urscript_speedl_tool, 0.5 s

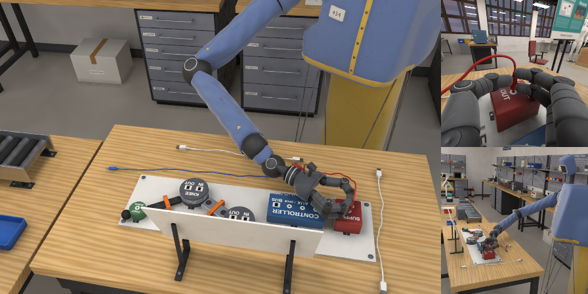R 340 939 741, 81 4 -59, -59 3 -80, 3, tips 0 -15 159, 15 9 161, -15 13 160. Base. Camera 1028, -3 68 73, 100 5 0

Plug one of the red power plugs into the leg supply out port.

speedl(in_tool([-0.020, -0.001, 0.000, 0.00, 0.00, 0.00]), a=5)
rq_move(255)
set_thumb([0.000, 0.007, -0.004])
set_index([0.000, -0.006, -0.002])
set_middle([0.000, -0.004, -0.002])
set_base([0.000, 0.000, 0.000])
